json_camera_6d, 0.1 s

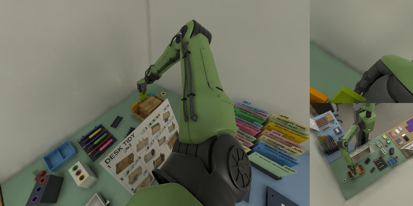R -91 -81 775, -1 69 72, -75 -48 45, 5, tips 15 36 125, 24 56 126, 6 57 125, -10 43 55. Base. Head -49 46. Camera 666, 0 -70 -72
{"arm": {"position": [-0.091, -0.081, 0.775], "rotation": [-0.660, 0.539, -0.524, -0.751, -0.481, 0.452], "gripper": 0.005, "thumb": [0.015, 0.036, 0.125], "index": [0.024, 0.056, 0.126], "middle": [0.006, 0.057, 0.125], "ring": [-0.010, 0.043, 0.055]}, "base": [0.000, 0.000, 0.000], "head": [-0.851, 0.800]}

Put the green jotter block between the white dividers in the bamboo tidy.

{"arm": {"position": [-0.092, -0.065, 0.792], "rotation": [-0.659, 0.538, -0.526, -0.752, -0.483, 0.448], "gripper": 0.000, "thumb": [0.018, 0.052, 0.120], "index": [0.022, 0.046, 0.122], "middle": [0.006, 0.050, 0.122], "ring": [-0.010, 0.043, 0.055]}, "base": [0.000, 0.000, 0.000], "head": [-0.851, 0.800]}
